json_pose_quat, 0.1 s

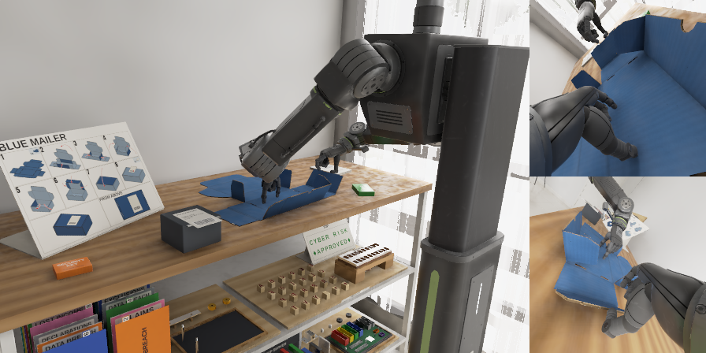R 525 -216 61, 11 28 -95, 32 90 30, 26, tips 14 14 90, 13 68 91, 5 37 62, -8 34 56, -18 33 50. L 529 42 13, 1 0 -100, -28 96 0, 47, tips 12 1 104, 12 -81 105, 5 -37 63, -8 -34 55, -17 -33 50. Base. Camera -534 965 487, 74 -62 -27, -64 -77 2
{"right": {"position": [0.525, -0.216, 0.061], "rotation": [0.030, 0.167, 0.974, 0.149], "gripper": 0.026, "thumb": [0.014, 0.014, 0.090], "index": [0.013, 0.068, 0.091], "middle": [0.005, 0.037, 0.062], "ring": [-0.008, 0.034, 0.056], "little": [-0.018, 0.033, 0.050]}, "left": {"position": [0.529, 0.042, 0.013], "rotation": [0.004, -0.143, 0.990, -0.001], "gripper": 0.047, "thumb": [0.012, 0.001, 0.104], "index": [0.012, -0.081, 0.105], "middle": [0.005, -0.037, 0.063], "ring": [-0.008, -0.034, 0.055], "little": [-0.017, -0.033, 0.050]}, "base": [0.000, 0.000, 0.000]}

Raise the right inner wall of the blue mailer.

{"right": {"position": [0.521, -0.193, 0.067], "rotation": [0.018, 0.112, 0.983, 0.143], "gripper": 0.025, "thumb": [0.013, 0.014, 0.091], "index": [0.013, 0.066, 0.091]}, "left": {"position": [0.528, 0.043, 0.000], "rotation": [0.001, -0.142, 0.990, -0.002], "gripper": 0.032, "thumb": [0.012, -0.009, 0.104], "index": [0.014, -0.069, 0.106], "middle": [0.005, -0.037, 0.062], "ring": [-0.008, -0.034, 0.056], "little": [-0.018, -0.033, 0.050]}}
